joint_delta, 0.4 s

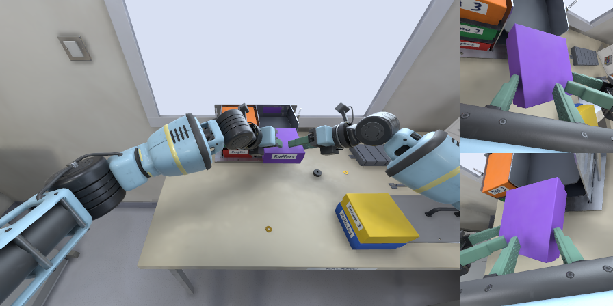R joints 72 51 -51 97 81 -55 22, 597 -224 200, 48 56 -67, 33 -83 -46, 57. L joints 88 7 -75 80 50 -53 62, 596 -128 201, 49 -57 -66, -34 -82 45, 57. Torso joints 470. Base. Head 0 44. Camera 153 -1 594, 72 0 -69, 0 -100 0

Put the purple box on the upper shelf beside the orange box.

R497504511489536500464498 L503474504477505514488498 B500500500 E499500
